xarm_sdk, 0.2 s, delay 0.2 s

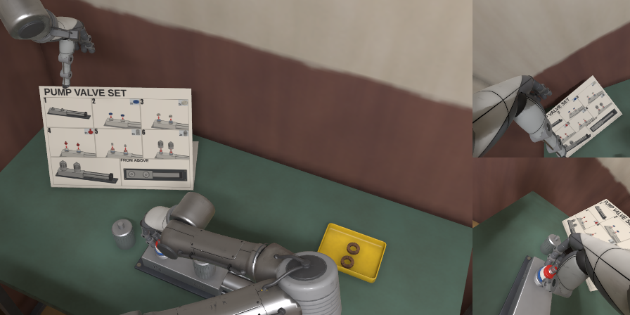R 494 -233 90, 0 0 -100, 43 90 0, 23, tips 15 28 134, 26 67 136, 6 68 135, -11 46 60. L 694 -45 480, 0 0 -100, -100 0 0, 104, tips 9 10 133, 25 -112 135, 6 -113 135, -11 -113 131. Camera -149 -529 1227, 64 10 -76, 15 -99 -1
right.set_servo_cartesian([494.0, -232.7, 90.3, 179.8, 0.0, 154.3])
right.set_gripper_position(191)
right.move_thumb(14.9, 27.8, 133.7)
right.move_index(25.7, 66.9, 135.7)
right.move_middle(6.3, 67.9, 135.4)
right.move_ring(-10.7, 46.2, 60.0)
left.set_servo_cartesian([694.5, -44.6, 480.4, 179.9, 0.1, -90.0])
left.set_gripper_position(850)
left.move_thumb(8.8, 9.9, 133.1)
left.move_index(24.9, -112.5, 134.8)
left.move_middle(6.5, -112.6, 135.3)
left.move_ring(-11.4, -113.3, 131.3)

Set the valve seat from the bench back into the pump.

right.set_servo_cartesian([494.2, -232.7, 89.6, 179.8, 0.0, 154.3])
right.set_gripper_position(183)
right.move_thumb(14.8, 27.5, 133.8)
right.move_index(25.7, 67.8, 135.7)
right.move_middle(6.3, 68.2, 135.8)
right.move_ring(-10.7, 46.1, 60.3)
left.set_servo_cartesian([694.9, -44.4, 480.1, 179.9, 0.1, -90.0])
